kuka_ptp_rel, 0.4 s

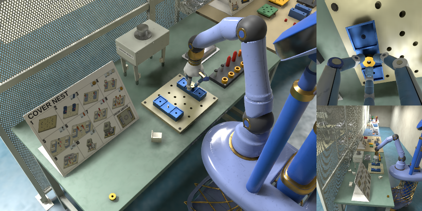R joints 21 20 9 117 -4 43 -57, 444 -93 60, 0 0 -100, 68 73 0, 19, tips 0 -18 145, 15 9 146, -15 9 146. Torso joints 522. Base. Camera -164 778 1146, 45 -47 -76, -72 -69 0

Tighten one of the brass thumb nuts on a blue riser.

PTP_REL {A1 -8.66, A2 -0.10, A3 -9.97, A4 -0.03, A5 4.88, A6 0.06, A7 43.60}
GRIP(4.3)
